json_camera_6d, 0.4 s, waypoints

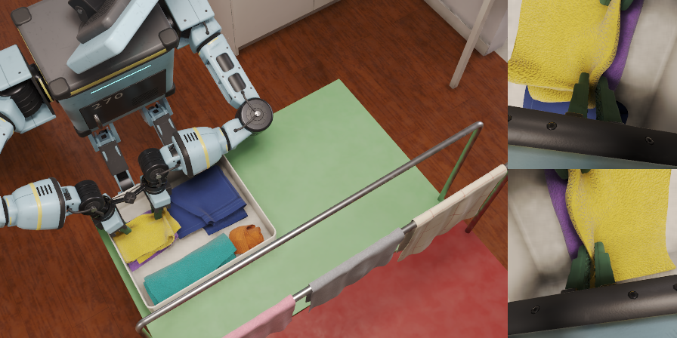R -374 173 1685, 29 47 84, 49 68 -55, 8. L -288 130 1705, -8 68 73, -49 -67 56, 11. Base. Camera 2372, -4 -49 -87
{"right": {"position": [-0.374, 0.173, 1.685], "rotation": [0.825, -0.564, 0.034, 0.487, 0.680, -0.549], "gripper": 0.008}, "left": {"position": [-0.288, 0.130, 1.705], "rotation": [-0.867, 0.312, -0.388, -0.491, -0.668, 0.560], "gripper": 0.011}, "base": [0.000, 0.000, 0.000]}

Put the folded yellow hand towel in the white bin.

{"right": {"position": [-0.382, 0.161, 1.687], "rotation": [0.826, -0.561, 0.043, 0.487, 0.675, -0.554], "gripper": 0.036}, "left": {"position": [-0.294, 0.119, 1.708], "rotation": [-0.868, 0.316, -0.382, -0.490, -0.668, 0.561], "gripper": 0.034}, "base": [0.000, 0.000, 0.000]}
